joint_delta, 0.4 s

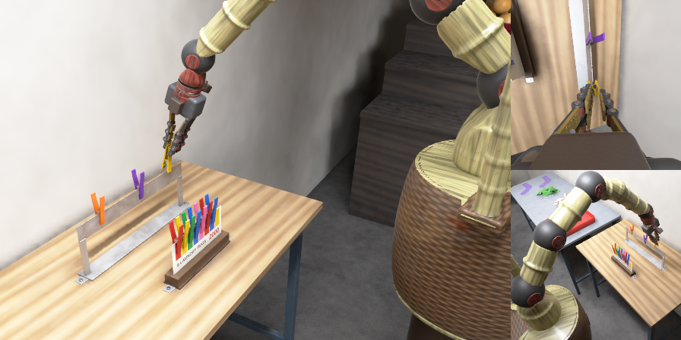R joints -21 46 10 80 -8 23 -75, 774 273 237, 34 8 -94, 91 21 35, 14. Torso joints 397. Camera -226 1058 819, 59 -66 -46, -74 -67 3

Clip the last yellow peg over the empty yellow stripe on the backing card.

R484414533600478466538486
